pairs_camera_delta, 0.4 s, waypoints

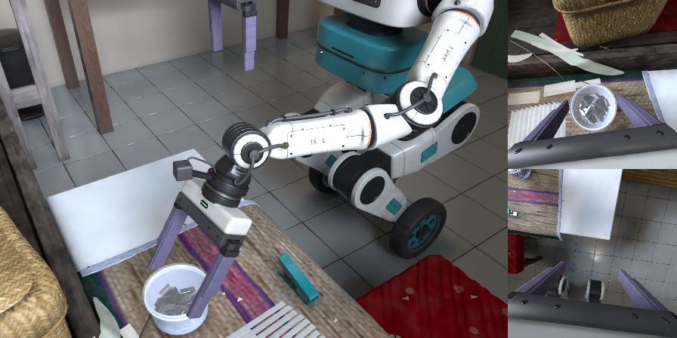R -50 -262 1034, 0 81 59, -55 -49 68, 128. L -128 190 740, -45 87 20, -62 -46 64, 114. Camera 662, 0 -81 -59

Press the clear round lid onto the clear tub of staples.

R: position x=+0 y=+2 z=+0 rotation rx=+0.1 ry=+0.0 rz=+0.0 | L: position x=+1 y=+13 z=+9 rotation rx=-0.2 ry=-0.4 rz=-0.4 grip=-6
